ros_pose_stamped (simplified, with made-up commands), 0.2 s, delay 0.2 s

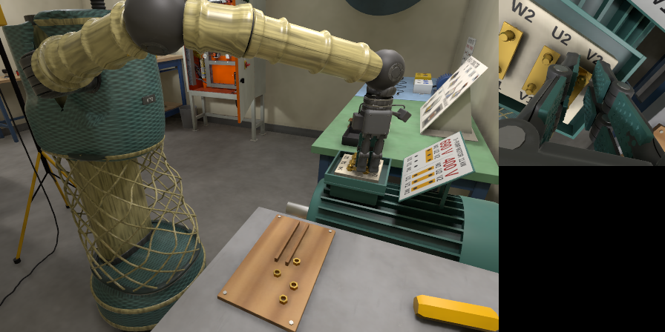R 942 -11 90, 0 -1 -100, 26 -96 1, 17. Base. Camera 978 -737 420, -41 79 -44, 89 45 -3
pose: {position: {x: 0.9425, y: -0.0107, z: 0.0897}, orientation: {x: 0.991, y: 0.134, z: 0.000, w: 0.004}}
gripper: {position: 0.0170}
base: {forward: 0.0000, left: 0.0000, turn_left: 0.000}

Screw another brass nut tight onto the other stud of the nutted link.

pose: {position: {x: 0.9427, y: -0.0103, z: 0.0892}, orientation: {x: 0.847, y: 0.532, z: 0.001, w: 0.004}}
